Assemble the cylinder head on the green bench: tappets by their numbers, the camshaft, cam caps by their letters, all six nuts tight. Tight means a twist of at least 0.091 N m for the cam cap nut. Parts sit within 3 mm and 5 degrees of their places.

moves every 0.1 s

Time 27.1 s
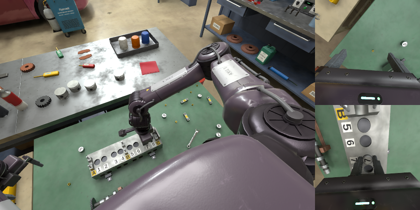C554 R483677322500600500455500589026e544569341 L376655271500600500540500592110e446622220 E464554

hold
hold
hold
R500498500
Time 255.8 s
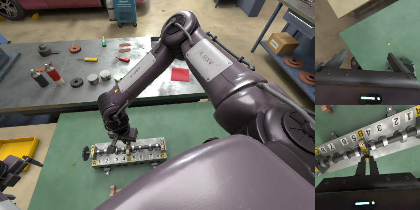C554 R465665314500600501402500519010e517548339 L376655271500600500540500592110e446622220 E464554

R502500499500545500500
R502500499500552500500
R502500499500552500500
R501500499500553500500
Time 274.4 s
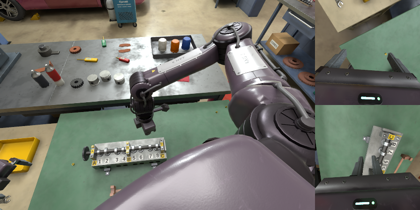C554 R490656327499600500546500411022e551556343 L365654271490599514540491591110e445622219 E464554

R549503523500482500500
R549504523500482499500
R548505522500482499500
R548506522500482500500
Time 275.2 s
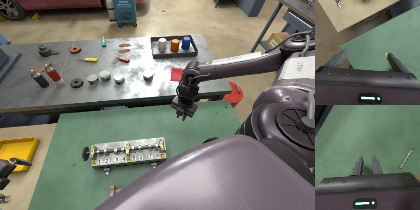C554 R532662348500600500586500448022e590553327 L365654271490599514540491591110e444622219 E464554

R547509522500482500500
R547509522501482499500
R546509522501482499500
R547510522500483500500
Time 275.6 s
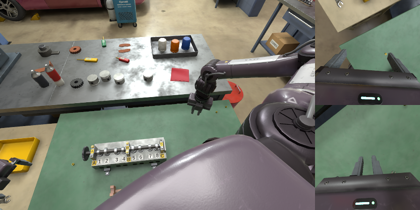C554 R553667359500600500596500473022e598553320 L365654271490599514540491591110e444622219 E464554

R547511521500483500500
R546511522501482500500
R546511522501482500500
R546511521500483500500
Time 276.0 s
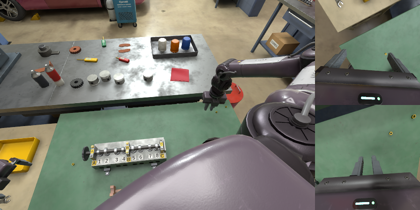C554 R574673370500600500600500500022e599553319 L365654271490599514540491591110e444622219 E464554

R546512521500483500500
R545514521501483500500
R537523517501486500500
R528530512501489499500
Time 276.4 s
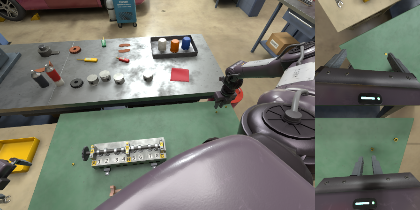C554 R592682379499600500597501523022e593557324 L365654271490599514540491591110e444622219 E464554

R515527506501494499500
R504520501
R500510499500500500500
hold
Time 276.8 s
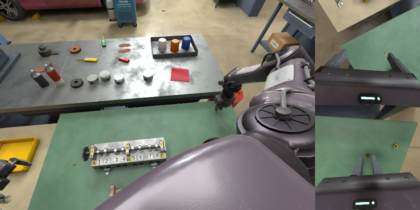C554 R595690380500600500597500526022e587564328 L365654271490599514540491591110e444622218 E464554

hold
hold
hold
hold
R498498498
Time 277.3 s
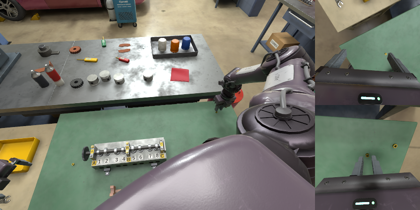C554 R595690380500600500597500526022e587564328 L365654271490599514540491591110e444622219 E464554

hold
R499498499
hold
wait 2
R501506498501498500500
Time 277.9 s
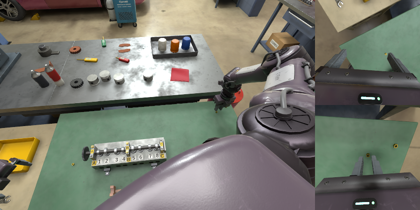C554 R594689380500600500597500526022e587563328 L365654271490599514540491591110e444622219 E464554

R502513498501496500500
R501515498
R500514498
R500508499
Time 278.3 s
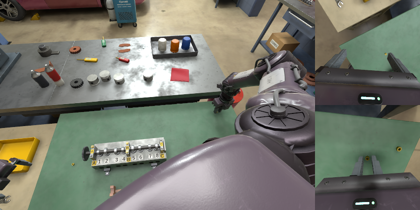C554 R595696380500600500596500529022e584568329 L365654271490599514540491591110e444622219 E464554

hold
hold
R500499498500500500478
hold
hold
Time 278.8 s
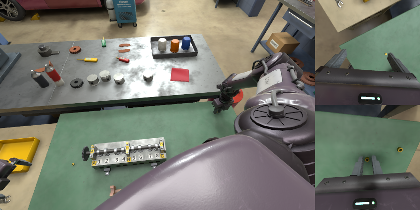C554 R595697380500600500596500529022e583569329 L365654271490599514540491591110e444622219 E464554

hold
hold
hold
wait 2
R497492497500499500500
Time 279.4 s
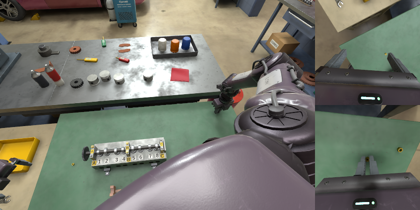C554 R595697380500600500596500529010e583569329 L365654271490599514540491591110e444622219 E464554

R494484494500497500500
R484479487500494500500
R473478478500490500500
R466478472500487500500
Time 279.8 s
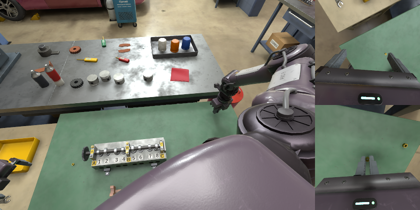C554 R588689374500600500592500538010e591560325 L365654271490599514540491591110e444622218 E464554

R463479470500485500500
R462480470500485500500
R462481470499485500500
R462482470499485500500
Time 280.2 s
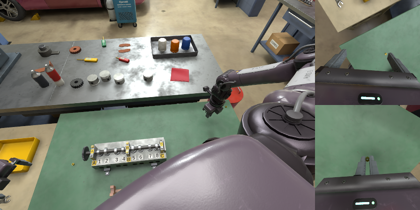C554 R574681363500600501583499556010e599554319 L365654271490599514540491591110e444622219 E464554

R462482470500485500500
R462482469500485500500
R462483469499485500500
R462484469499485500500
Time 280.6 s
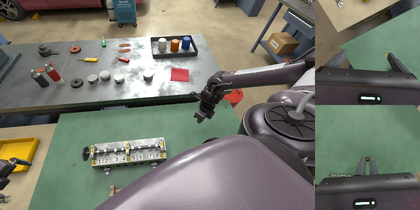C554 R557674349501600501567499574010e601553317 L365654271490599514540491591110e444622219 E464554

R461484470500485501500
R461485469500485501500
R462485469500485500500
R461486469500485500500
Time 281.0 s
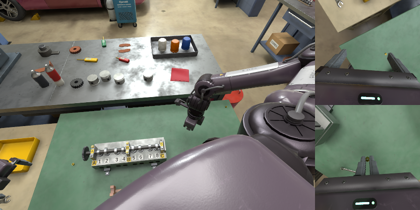C554 R540667336500600500548500588010e598554320 L365654272490599514540491591110e444622219 E464554

R461487469500485500500
R461487468499485500500e469505526
R461487468499485500500
R461487470500485500500
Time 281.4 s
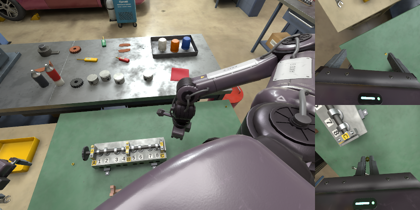C554 R521660320500600500523500597010e586556330 L365654271490599514540491591110e444622219 E464554

R463489470500485500500
R468492474500487500500
R476497480500490500500
R486505488
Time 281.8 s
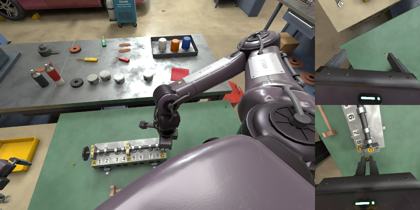C554 R508657310500600500505500600010e568559339 L365654271490599514540491591110e444622219 E464554

R495510495500495500500
R500508498500481500500
R501502499500466501500
R500499499500460500500e498494503
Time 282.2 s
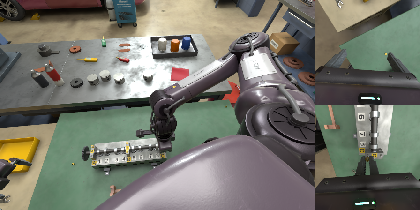C554 R506660308500600500482500598010e565561340 L365654271490599514540491591110e444622219 E464554

R500499499500462500500
R500500499500476500500
hold
hold
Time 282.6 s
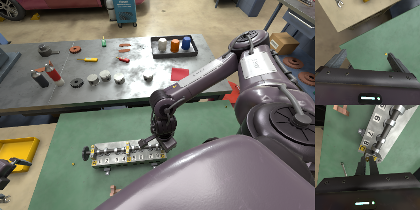C554 R506660308500600500441500580010e564559340 L365654271490599514540491591110e444622219 E464554

hold
hold
hold
R501500499
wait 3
R501503500
